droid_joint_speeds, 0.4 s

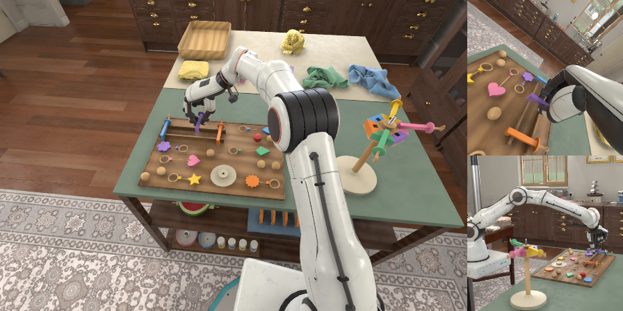R joints -27 50 62 28 73 -114, 630 472 881, -3 12 -99, -15 98 12, 6, tips 22 53 176, 33 80 177, 8 79 177, -14 60 80, -31 59 72. Torso joints 449. Base. Camera 15 177 1513, 60 15 -79, 25 -97 0

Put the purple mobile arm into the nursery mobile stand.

[0.22, -0.47, 0.52, -0.11, -0.12, 0.36, 1.00, 0.000, 0.000, 0.000, 0.000, 0.000, 0.000, 0.000, 0.000, 0.000, 0.000, 0.004, -0.002, 0.000, 0.000, 0.000, 0.000, 0.000, 0.000, 0.000]
